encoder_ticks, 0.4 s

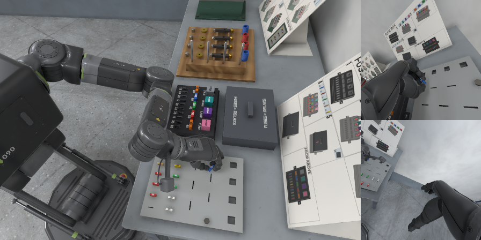R joints 144 51 -84 117 -80 98 -113, 396 -186 321, 0 0 -100, 100 0 0, 96, tips 15 -12 123, 21 106 124, 4 106 125, -13 107 122, -28 104 102. L joints 74 27 -60 103 17 -113 83, 589 176 59, 19 11 -98, -77 -60 -22, 4, tips 14 -39 123, 23 -61 126, 6 -56 124, -10 -43 56, -22 -42 50. Torso joints 189. Base. Camera 663 -86 655, -30 51 -81, 90 43 -6
3681,2631,1090,3381,1135,3166,761,96,15,-12,123,21,106,124,4,106,125,-13,107,122,-28,104,102,2885,2360,1365,3223,2245,767,2995,4,14,-39,123,23,-61,126,6,-56,124,-10,-43,56,-22,-42,50,189,0,0,2048

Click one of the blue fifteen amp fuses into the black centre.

3680,2632,1090,3382,1135,3165,761,96,15,-12,123,21,106,124,4,106,125,-13,107,122,-28,104,102,2938,2328,1232,3133,2294,748,3179,4,14,-39,123,23,-60,126,6,-57,124,-10,-43,56,-22,-42,50,189,0,0,2048
